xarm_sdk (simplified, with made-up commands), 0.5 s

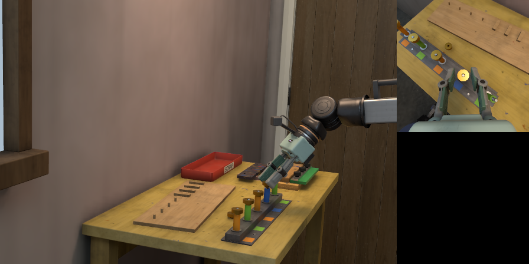R 776 3 858, 52 42 -74, 63 -78 1, 34. Camera 415 1450 1220, 35 -92 -17, -93 -37 4
arm.set_servo_cartesian([775.7, 3.2, 857.8, 179.6, -41.9, 39.3])
arm.set_gripper_position(304)

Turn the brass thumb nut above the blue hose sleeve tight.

arm.set_servo_cartesian([777.6, 4.1, 856.6, 179.8, -19.2, 51.8])
